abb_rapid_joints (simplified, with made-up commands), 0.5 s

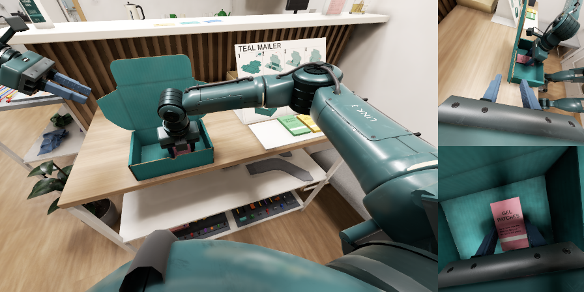R joints 92 18 -100 91 78 -77 76, 508 -26 839, 25 1 -97, 0 -100 -1, 55. L joints 92 35 -69 50 123 -92 -69, 601 192 1034, 0 -74 -67, -100 0 -1, 40. Torso joints 302. Base. Head -18 44. Camera 107 -25 1233, 68 -22 -70, -31 -95 0
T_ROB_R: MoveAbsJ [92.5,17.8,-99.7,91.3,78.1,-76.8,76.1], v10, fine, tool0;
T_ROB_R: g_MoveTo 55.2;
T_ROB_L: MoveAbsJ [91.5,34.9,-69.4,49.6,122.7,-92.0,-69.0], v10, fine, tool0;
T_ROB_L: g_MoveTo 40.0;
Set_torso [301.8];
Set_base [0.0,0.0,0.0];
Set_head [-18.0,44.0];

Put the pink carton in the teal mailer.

T_ROB_R: MoveAbsJ [92.4,17.9,-99.7,91.4,78.1,-76.8,76.1], v10, fine, tool0;
T_ROB_R: g_MoveTo 92.2;
